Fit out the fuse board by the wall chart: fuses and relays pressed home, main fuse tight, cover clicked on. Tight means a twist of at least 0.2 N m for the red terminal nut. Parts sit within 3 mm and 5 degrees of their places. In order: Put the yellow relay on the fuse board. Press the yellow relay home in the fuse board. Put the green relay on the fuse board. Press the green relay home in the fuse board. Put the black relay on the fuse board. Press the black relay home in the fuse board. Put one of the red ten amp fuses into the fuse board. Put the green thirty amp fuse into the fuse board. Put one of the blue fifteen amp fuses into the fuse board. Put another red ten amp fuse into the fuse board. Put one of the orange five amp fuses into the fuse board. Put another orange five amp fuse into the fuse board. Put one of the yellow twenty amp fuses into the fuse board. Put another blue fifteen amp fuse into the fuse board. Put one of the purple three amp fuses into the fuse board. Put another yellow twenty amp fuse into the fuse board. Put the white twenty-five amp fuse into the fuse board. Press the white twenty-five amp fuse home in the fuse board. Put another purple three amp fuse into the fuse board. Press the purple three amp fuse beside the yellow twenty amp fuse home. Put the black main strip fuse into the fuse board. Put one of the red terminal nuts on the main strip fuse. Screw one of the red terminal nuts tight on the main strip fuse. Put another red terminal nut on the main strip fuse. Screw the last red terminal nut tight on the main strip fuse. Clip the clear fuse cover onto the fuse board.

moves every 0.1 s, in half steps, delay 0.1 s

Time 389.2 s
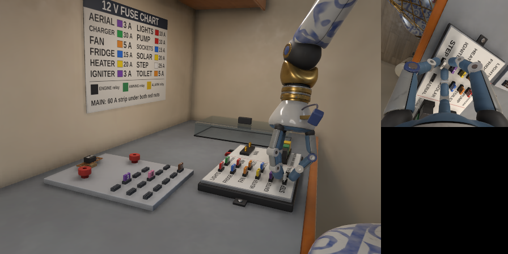C512 R553550389489597479409499541019t500482647i515509647m485509646e579431348

R495480497502500498500t500491500i508505500m493505500
R491488496507500495500
R485494495511500494500
R481496494513500495500m498501500
R481498494514500493500i501500500
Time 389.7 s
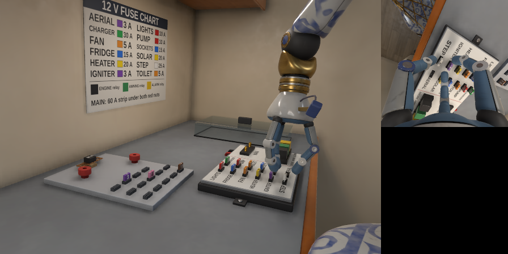C512 R551546388492598483409499541036t500474647i522513647m478513647e580430343

R481500494514500493500
R481500492513500495500
R483500492513500495500
R483500494513500495500
R487502495511500496500
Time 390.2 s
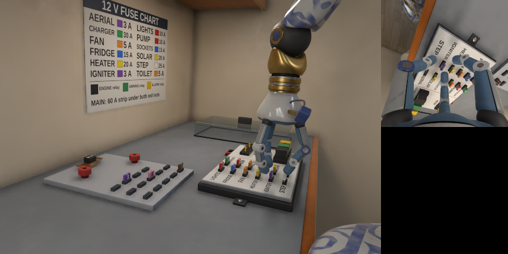C512 R546546387498600496409499541037t500473647i523513647m477513647e579428338

R492506498
R498508500502500498500
hold
hold
hold
